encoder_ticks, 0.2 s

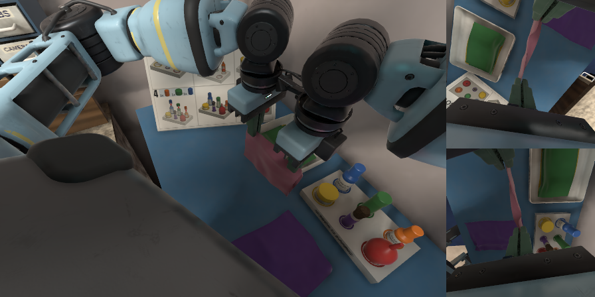R joints 129 5 -90 95 96 -91 16, 441 54 164, 6 -2 -100, 96 -26 6, 2. L joints 120 41 -81 113 92 -96 -34, 475 167 164, 5 -2 -100, -96 26 -6, 2. Torso joints 368. Base. Head 36 52. Camera 188 44 482, 50 36 -79, 59 -81 0
3511,2103,1021,3132,3135,1017,2227,2,3419,2520,1123,3330,3090,955,1663,2,368,0,0,2048,2458,2640

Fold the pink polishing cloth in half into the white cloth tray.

3519,2076,1007,3064,3098,1015,2214,0,3413,2514,1129,3275,3044,979,1580,0,368,0,0,2048,2457,2640
